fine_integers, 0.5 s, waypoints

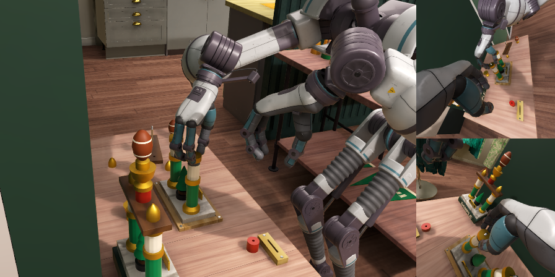R 740 149 198, 2 1 -100, 87 49 2, 30, tips 21 30 153, 34 80 155, 9 80 155. L 657 361 295, 0 0 -100, -57 82 0, 39, tips 22 -28 153, 33 -87 154, 9 -88 154. Base. Camera 1096 944 698, -39 -79 -47, -91 41 6
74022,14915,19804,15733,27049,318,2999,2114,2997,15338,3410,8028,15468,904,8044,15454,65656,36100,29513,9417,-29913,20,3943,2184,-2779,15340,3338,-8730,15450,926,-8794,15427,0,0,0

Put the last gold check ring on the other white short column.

74072,14930,18700,15727,27047,336,1896,2164,3395,15288,3360,7775,15416,904,7787,15397,65652,36122,29510,9417,-29915,20,3930,2171,-2766,15343,3341,-8725,15452,922,-8750,15423,17,3,1
